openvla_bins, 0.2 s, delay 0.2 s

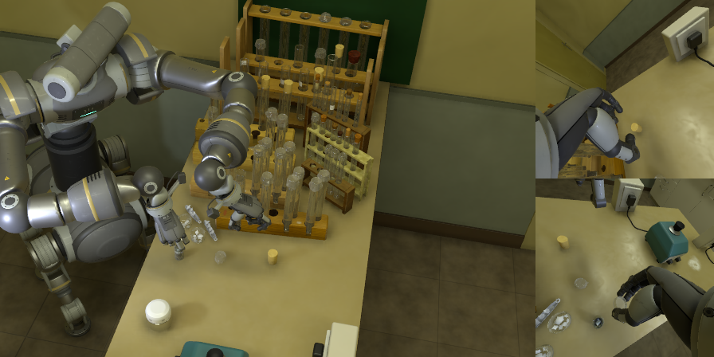R -224 148 1787, 2 38 93, 44 83 -35, 19, tips 13 23 104, 20 54 106, 5 55 105, -8 35 50, -18 34 46. L -47 129 1737, -6 72 69, -100 -1 -8, 25, tips 13 -13 91, 13 -66 91, 5 -36 62, -8 -34 56, -18 -32 50. Camera 1501, 3 -71 -70

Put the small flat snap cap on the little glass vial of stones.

127 128 134 118 118 138 12 128 128 128 128 128 128 128 128 128 128 128 128 128 128 128 129 128 128 128 128 127 79 128 128 128 128 128 128 128 128 128 128 128 128 128 128 128
